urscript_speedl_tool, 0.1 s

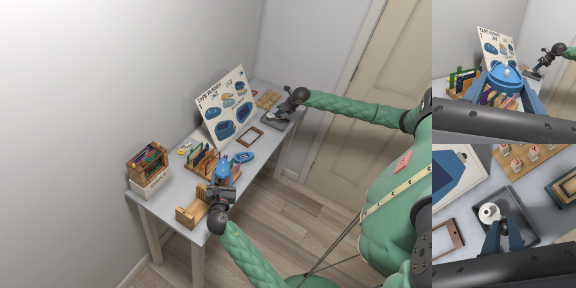R 394 973 1209, -29 87 40, 82 1 57, 14. L 65 876 692, 7 -5 100, 100 0 -7, 56. Camera 1048, 3 71 70, 100 -4 0

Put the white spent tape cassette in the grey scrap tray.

speedl(in_tool([-0.052, 0.008, 0.078, 0.00, 0.00, 0.00]), a=5) # right
rq_move(254) # right
speedl(in_tool([0.000, 0.000, -0.001, 0.00, 0.00, 0.00]), a=5) # left
rq_move(147) # left
